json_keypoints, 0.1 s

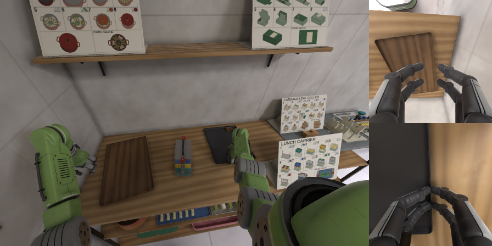R 537 -513 869, -1 0 -100, -98 20 1, 0, tips 19 -5 145, 18 8 146, -18 8 146, -18 -5 146. L 592 289 1110, 17 3 -99, 16 99 6, 27, tips 18 21 147, 18 -21 147, -18 -22 147, -18 22 147. Base. Camera 115 -29 1684, 72 -25 -65, -32 -95 0
{"right": {"points": [537.3, -513.9, 988.7, 546.4, -515.3, 868.6, 526.8, -511.3, 868.7], "thumb": [18.7, -5.5, 145.3], "index": [18.4, 7.7, 145.8], "middle": [-18.4, 7.9, 146.1], "ring": [-18.4, -5.1, 146.1]}, "left": {"points": [572.0, 285.2, 1228.5, 596.0, 311.9, 1111.6, 588.6, 266.0, 1108.9], "thumb": [18.4, 21.4, 146.7], "index": [18.4, -21.2, 146.6], "middle": [-18.4, -21.5, 146.6], "ring": [-18.4, 21.6, 146.8]}, "base": [0.0, 0.0, 0.000]}

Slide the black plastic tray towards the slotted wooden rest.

{"right": {"points": [537.9, -513.6, 989.3, 547.3, -515.2, 869.2, 527.7, -511.3, 869.3], "thumb": [18.7, 4.8, 140.0], "index": [18.4, -9.9, 137.0], "middle": [-18.4, -10.5, 137.2], "ring": [-18.4, 12.7, 136.8]}, "left": {"points": [572.2, 285.2, 1228.5, 596.1, 312.1, 1111.7, 588.6, 265.7, 1108.9], "thumb": [18.4, 22.0, 146.8], "index": [18.4, -21.3, 146.5], "middle": [-18.4, -21.6, 146.5], "ring": [-18.4, 21.3, 147.0]}, "base": [0.1, -0.1, 0.000]}
